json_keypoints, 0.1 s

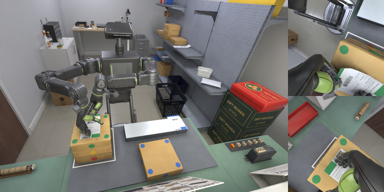R 521 -196 1020, 9 65 -76, 9 -76 -64, 78, tips 15 -1 125, 21 93 125, 4 92 125, -12 92 122, -27 96 107. L 411 -213 1011, 55 -50 -67, 72 -12 68, 0, tips 15 -36 125, 21 -49 125, 4 -53 124, -13 -47 121, -28 -50 109. Base. Camera 1087 -100 1612, -79 23 -57, 24 97 6
{"right": {"points": [510.6, -273.6, 1110.8, 516.6, -158.5, 1051.6, 525.6, -232.8, 988.7], "thumb": [14.9, -0.6, 124.5], "index": [21.0, 92.8, 125.4], "middle": [4.0, 91.6, 125.3], "ring": [-12.4, 91.8, 121.8], "little": [-27.3, 95.8, 106.7]}, "left": {"points": [345.7, -153.1, 1091.6, 418.7, -214.7, 1018.3, 404.2, -212.2, 1004.5], "thumb": [15.0, -36.0, 125.1], "index": [20.8, -49.1, 125.1], "middle": [4.2, -53.4, 124.5], "ring": [-12.5, -47.5, 121.3], "little": [-27.7, -49.6, 109.4]}, "base": [0.0, 0.0, 0.000]}

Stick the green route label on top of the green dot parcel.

{"right": {"points": [510.5, -273.1, 1105.6, 516.1, -156.7, 1047.9, 524.9, -232.4, 982.9], "thumb": [14.8, -0.6, 124.5], "index": [20.7, 93.9, 125.3], "middle": [4.0, 95.6, 125.3], "ring": [-12.5, 96.0, 121.8]}, "left": {"points": [346.1, -153.4, 1091.5, 422.1, -215.6, 1021.0, 401.4, -212.0, 1001.4], "thumb": [15.0, -31.0, 125.1], "index": [20.8, -58.1, 127.1], "middle": [4.2, -59.4, 124.5], "ring": [-12.5, -53.5, 121.3], "little": [-27.7, -54.6, 109.4]}, "base": [0.0, 0.1, 0.000]}
